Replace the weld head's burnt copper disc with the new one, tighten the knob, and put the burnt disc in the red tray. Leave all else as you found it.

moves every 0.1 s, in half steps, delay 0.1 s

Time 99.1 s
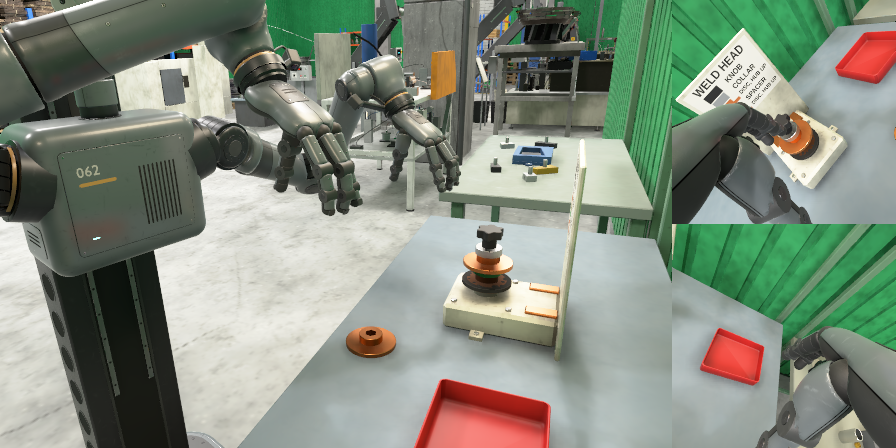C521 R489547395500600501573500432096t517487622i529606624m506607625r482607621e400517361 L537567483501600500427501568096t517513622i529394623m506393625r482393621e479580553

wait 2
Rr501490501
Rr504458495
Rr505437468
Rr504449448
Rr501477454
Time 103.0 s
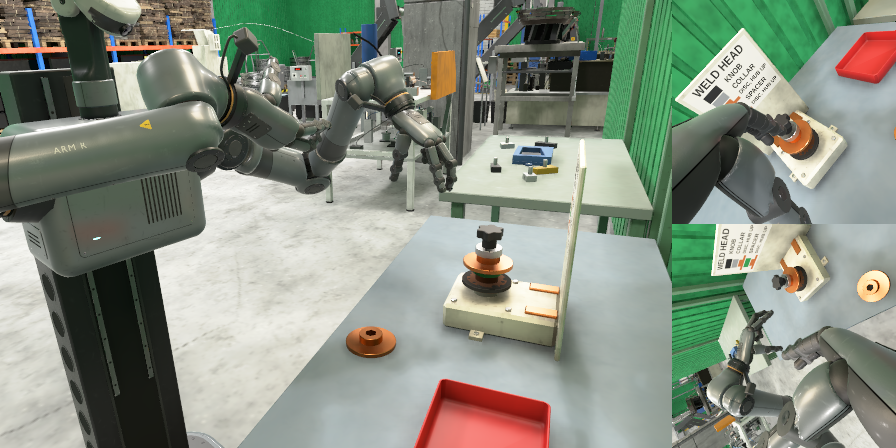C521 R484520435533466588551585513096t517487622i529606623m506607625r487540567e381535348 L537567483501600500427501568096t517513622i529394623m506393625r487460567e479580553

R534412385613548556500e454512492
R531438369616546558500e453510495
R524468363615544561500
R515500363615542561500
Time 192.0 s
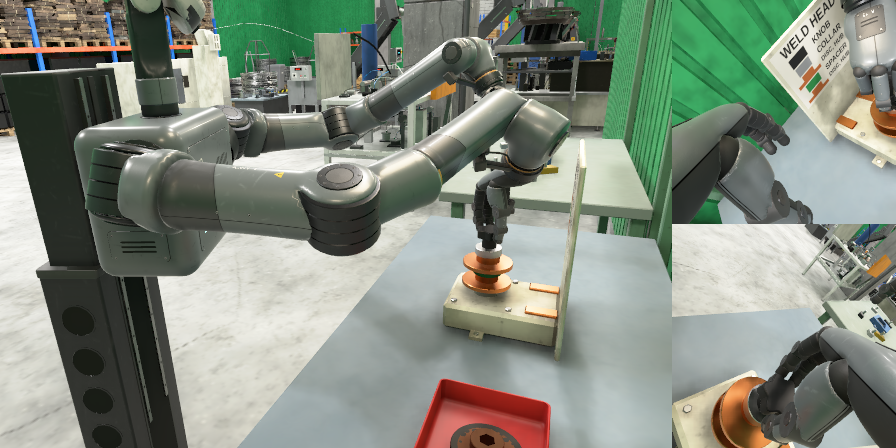C521 R566587458500600500491500600041t517517624i526575625m506575625r487540567e498550388 L587559508500600500429500570071t517497624i527410625m506410624r487460567e497553554

R499500498500542500500t500506499i500496499m500497499
R499500498500548500500t502521496i499491498m500491498r500500498
R499500498503548501500t504535490i499484496m500484495r500500497
R500498500503548501500t504535489i499482495
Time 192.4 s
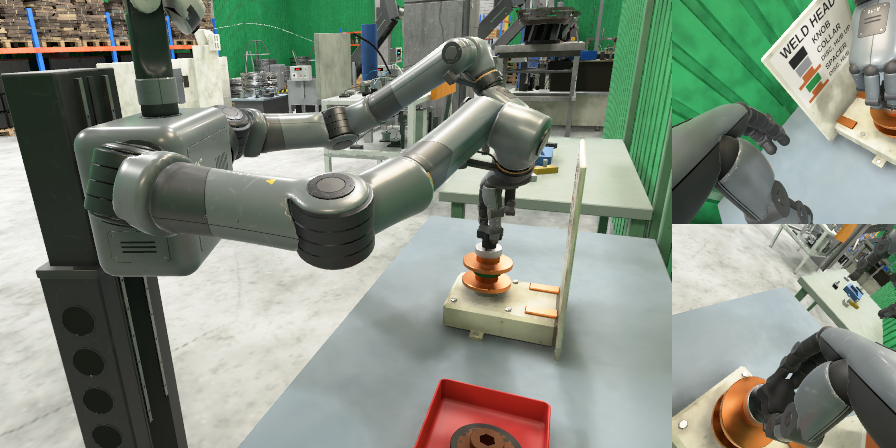C521 R566587457500600500520500598038t516518623i526574625m506573624r487540566e495551381 L587559508500600500429500570071t517497624i527410625m506410624r487460567e497553554

R500498500500548500500t504526493i499486496m500489496r500500497
R499498503500548500500i499486497r500500497
R501498502500548500500t505526493m500488496r500500497
R500498500502548499500t506529492i499485497m500487496r500500497
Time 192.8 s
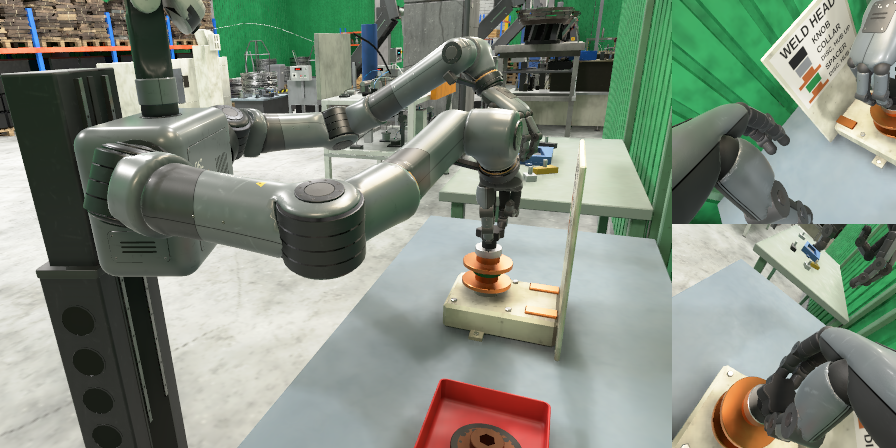C521 R566587457500600500558500581037t515519623i526573625m506573624r487540561e492551373 L587559508500600500429500570071t517497624i527410625m506410624r487460567e497552554

R501498502502548499500t506533490i499483496m500486495r500500497
R501498502501550502500t507537488i498481495m500484495
R501498502501550502500r500501498
R501498502500550500500t509536488e503494505
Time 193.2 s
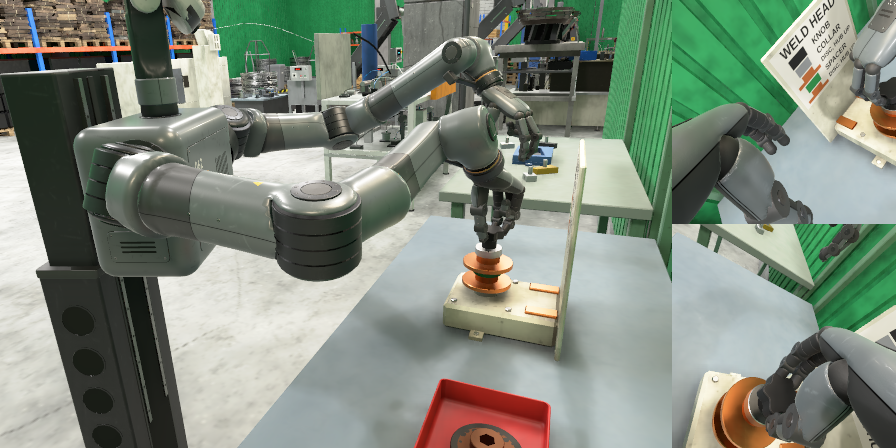C521 R566587457500600500581500559037t513519623i526573625m506572624r487540558e491551372 L587559508500600500429500570071t517497624i527410625m506410624r487460567e497552554

R501500502500550500500t510537488r500501499
R501500502500550500500
R503500501500548500500t512537488m500484494r500501499
R502500499500538500500
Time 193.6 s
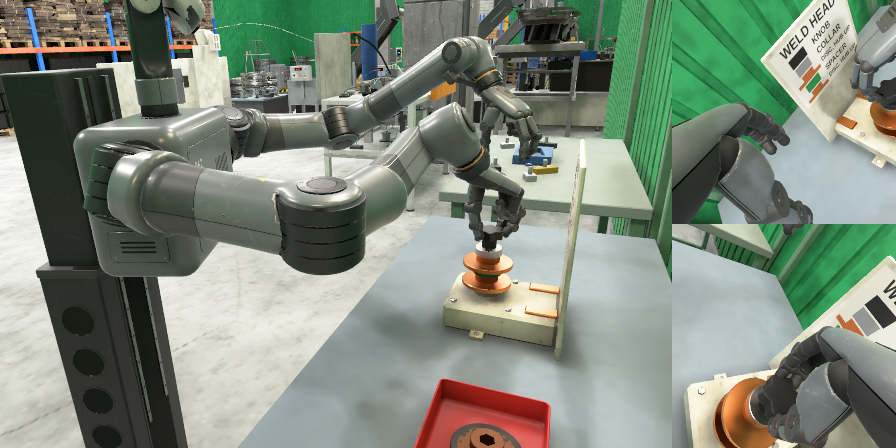C521 R566587457500600500596500527036t510519623i526572625m506572624r487541557e493550374 L587559508500600500429500570071t517497624i527410625m506410624r487460567e497553554

R502500499500526500500t516537487r500501499
R502500499500520500500
R500500500500496500500
Rt518537487
